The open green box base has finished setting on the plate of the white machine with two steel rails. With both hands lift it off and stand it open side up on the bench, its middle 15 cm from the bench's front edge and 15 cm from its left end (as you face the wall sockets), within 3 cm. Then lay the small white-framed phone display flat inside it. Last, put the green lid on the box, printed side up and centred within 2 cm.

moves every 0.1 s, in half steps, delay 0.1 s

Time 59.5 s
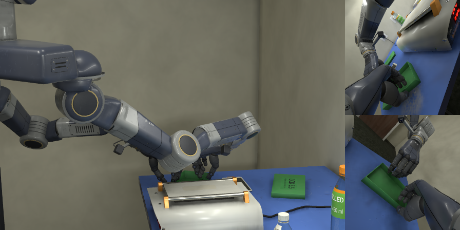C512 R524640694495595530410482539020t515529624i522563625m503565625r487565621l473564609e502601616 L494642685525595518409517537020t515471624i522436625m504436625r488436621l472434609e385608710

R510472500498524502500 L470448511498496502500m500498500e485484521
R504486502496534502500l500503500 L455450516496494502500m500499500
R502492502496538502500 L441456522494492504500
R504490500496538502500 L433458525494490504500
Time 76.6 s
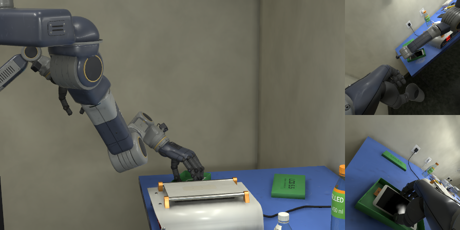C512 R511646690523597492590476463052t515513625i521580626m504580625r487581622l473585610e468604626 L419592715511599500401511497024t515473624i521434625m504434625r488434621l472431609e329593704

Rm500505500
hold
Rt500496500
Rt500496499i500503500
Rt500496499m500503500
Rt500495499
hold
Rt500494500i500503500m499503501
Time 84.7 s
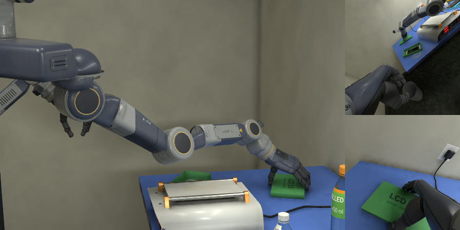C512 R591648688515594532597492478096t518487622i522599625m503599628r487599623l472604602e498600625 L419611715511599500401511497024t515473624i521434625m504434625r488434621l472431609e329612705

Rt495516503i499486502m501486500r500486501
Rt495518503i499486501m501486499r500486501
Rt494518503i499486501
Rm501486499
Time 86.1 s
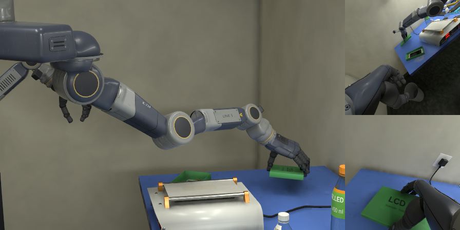C512 R591634688515594532597492477092t518485622i521587627m503595628r485595624l472604602e498586624 L419597715511599500401511497024t515473624i521434625m504434625r488434621l472431609e329597706

R498466498t494516503e500456504 L500468498e500464496
R498480498t491517502i499494500e500462504 L498480498e498474490
Rt489517502
hold
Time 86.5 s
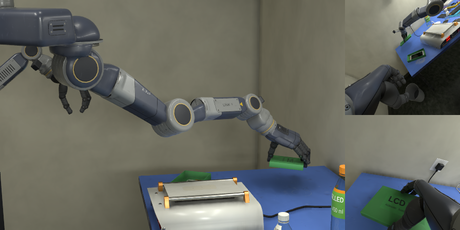C512 R591629688515594532597492478091t517485622i521587627m503595628r485595624l472604602e498579625 L419591715511599500401511497024t515473624i521434625m504434625r488434621l472431609e329592704

hold
hold
hold
R482496501
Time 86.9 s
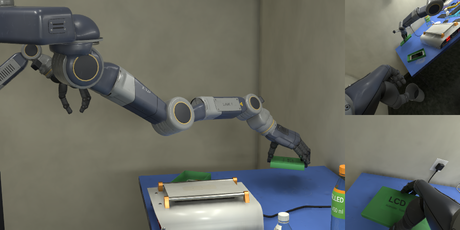C512 R591629688515594532597492478091t515485622i521588627m503596628r485595624l472604602e498580625 L419591715511599500401511497024t515473624i521434625m504434625r488434621l472431609e329592705

R468498505502502498500
R454498508504504496500
R442500512504504496500
R427502515506504496500
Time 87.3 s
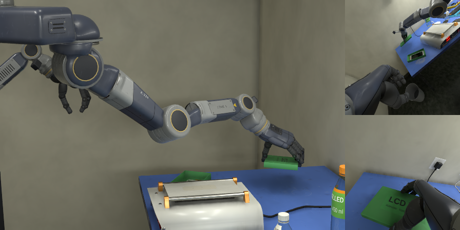C512 R583629690517593533597491475091t515485622i521588627m503596628r485595624l472604602e493588621 L419591715511599500401511497024t515473624i521434625m504434625r488434621l472431609e329592705

R417502515506506496500
R409504513506508496500
R405504512506508496500
R406506508508506496500
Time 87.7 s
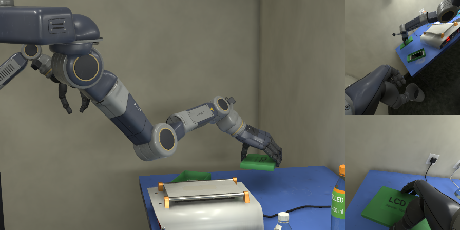C512 R565630694522590537595489470091t515485622i521588627m503596628r485595624l472604602e482599618 L419591715511599500401511497024t515473624i521434625m504434625r488434621l472431609e329592705

R406508506508506496500
R412508503506506496500
R420506501506506496500
R434506499504506496500
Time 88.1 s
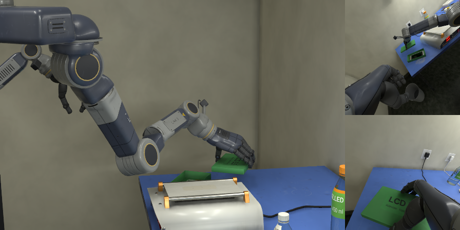C512 R545631695527587540593488465091t515485622i521588627m503596628r485595624l472604602e471607614 L419591715511599500401511497024t515473624i521434625m504434625r488434621l472431609e329592705

R450506498502504498500e484510489
R470504499502502500500
R490500498
hold
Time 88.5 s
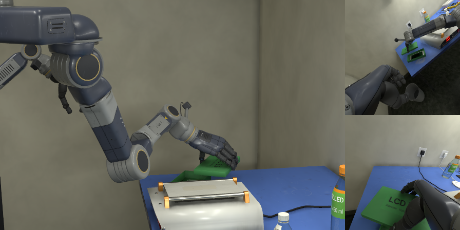C512 R536632696530586541591487462091t515485622i521588627m503596628r485595624l472604602e469608612 L419591715511599500401511497024t515473624i521434625m504434625r488434621l472431609e329592705

hold
hold
R498498498
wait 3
R474500495500500496500
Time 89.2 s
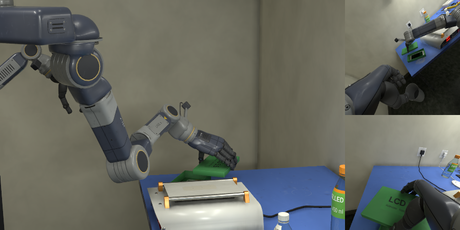C512 R536632696529586541592487462091t515485622i521588627m503596628r485595624l472604602e469608612 L419591715511599500401511497024t515473624i521434625m504434625r488434621l472431609e329592705

R446500490502500492500
R424500487502502490500
R416500487502502488500
R420502489502502488500
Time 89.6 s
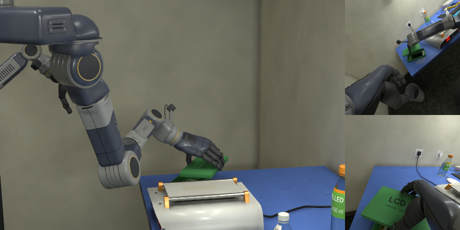C512 R521632694536583542590481461091t515485622i521588627m503596628r485595624l472604602e461612607 L419591715511599500401511497024t515473624i521434625m504434625r488434621l472431609e329592705

R430508489500502490500
R452518492500502494500
R474524495
R488524496
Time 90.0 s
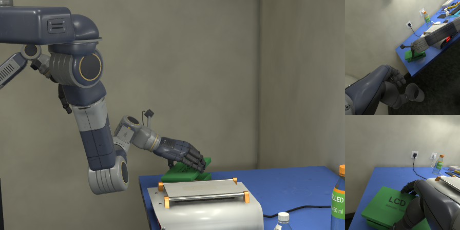C512 R510635692541581542588477459091t515485622i521588627m503596628r485595624l472604602e456614605 L419591715511599500401511497024t515473624i521434625m504434625r488434621l472431609e329592705

R498520498
R502516498
R504512500
R508508500
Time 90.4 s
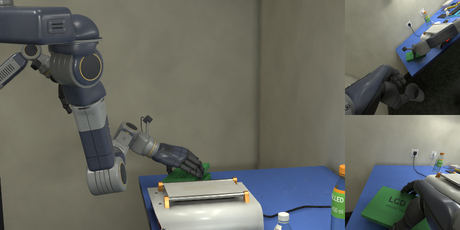C512 R510639692541581542588477459091t515485622i521588627m503596628r485595624l472604602e456614604 L419591715511599500401511497024t515473624i521434625m504434625r488434621l472431609e329592705

R512502502
R516500503
R516502501
R510506500500500506500
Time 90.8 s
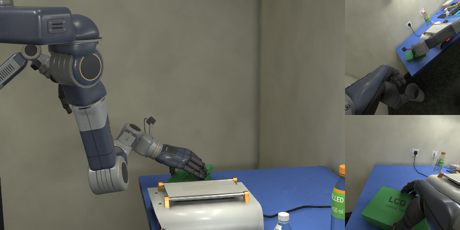C512 R513640693541581542588477460091t515485622i521588627m503596628r485595624l472604602e457613605 L419591715511599500401511497024t515473624i521434625m504434625r488434621l472431609e329592705

R504512498499500514500
R502516498499498516500
R502512498500498512500
R500510498500500506500
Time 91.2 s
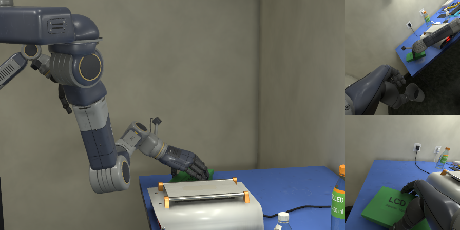C512 R514643693532585542591486460091t515485622i521588627m503596628r485595624l472604602e457613606 L419591715511599500401511497024t515473624i521434625m504434625r488434621l472431609e329592705

R500508498
R500504498
hold
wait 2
Rt504500500i500505500m500508500r500506500
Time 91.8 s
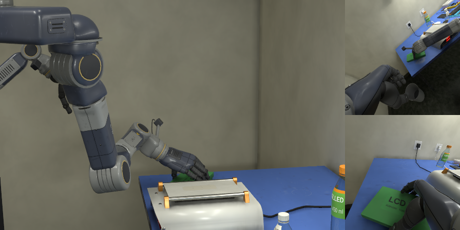C512 R514645693531585542591486460091t515485622i521588627m503596628r485595624l472604602e457613606 L419591715511599500401511497024t515473624i521434625m504434625r488434621l472431609e329592705

Rt513485493i500503500m500514498r500510499
Ri499503500m500514497r500512497
Rt509485492i499502500m500511498r499510497
Rt498493496i499501500m500503500r499505499
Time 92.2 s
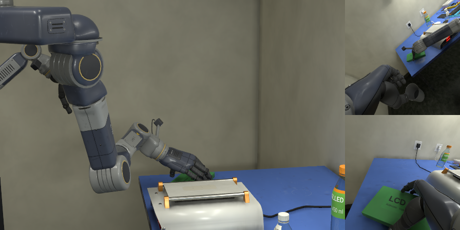C512 R514645693531585542591486460096t527470615i521592627m503611626r485608621l472604602e457613606 L419591715511599500401511497024t515473624i521434625m504434625r488434621l472431609e329592705

Rt494497498m500498501r499501501
Rt494500500i500500501m500496502
Ri500499501m500497501
Ri501501500
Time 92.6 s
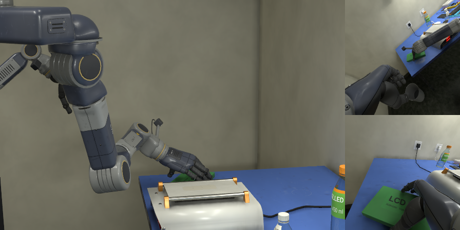C512 R514645693531585542591486460096t521468614i521592628m503609627r484610622l472604602e457613606 L419591715511599500401511497024t515473624i521434625m504434625r488434621l472431609e329592705

Ri502508498r500499500
Ri502512497
R500500498i501509498
R500496498t500501501i499504499m500501499r501500500
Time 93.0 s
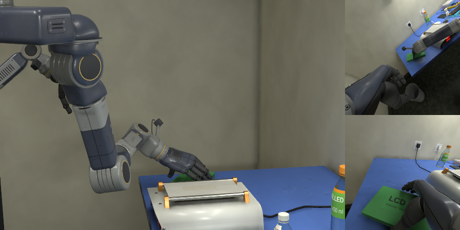C512 R514645693531585542591486460096t521468614i523602625m503608627r485609622l472604602e457613606 L419591715511599500401511497024t515473624i521434625m504434625r488434621l472431609e329592705

R498478498t500502501i499503499r502500499
R500458498t500502501i499504499m501501498r502501499
R500440498
R500430498i500503499
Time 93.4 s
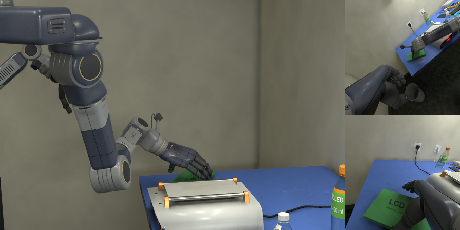C512 R514637693531585542591486460096t521471615i521607624m504609625r487610621l472604602e458613607 L419591715511599500401511497024t515473624i521434625m504434625r488434621l472431609e329592705

R500432500
R500440500e521490517
R500450498
R500464498
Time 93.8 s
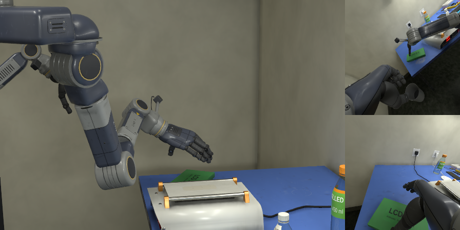C512 R514623693531585542591486460096t521471615i521608623m504609625r487610621l472604602e462611609 L419591715511599500401511497024t515473624i521434625m504434625r488434621l472431609e329592705

R500480498
hold
hold
hold
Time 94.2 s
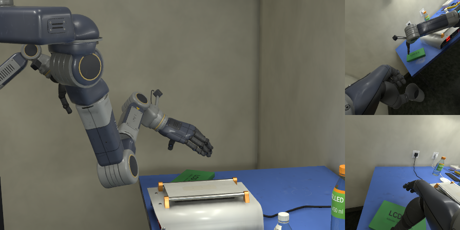C512 R514621693531585542591486460096t521471615i521608623m504609625r487610621l472604602e462611610 L419591715511599500401511497024t515473624i521434625m504434625r488434621l472431609e329592705

hold
hold
hold
hold
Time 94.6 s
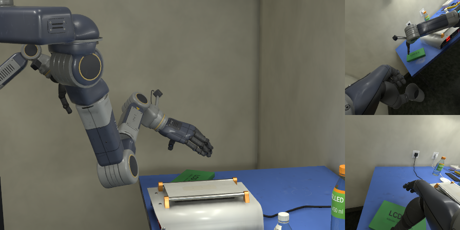C512 R514621693531585542591486460096t521471615i521608623m504609625r487610621l472604602e462611610 L419591715511599500401511497024t515473624i521434625m504434625r488434621l472431609e329592705

hold
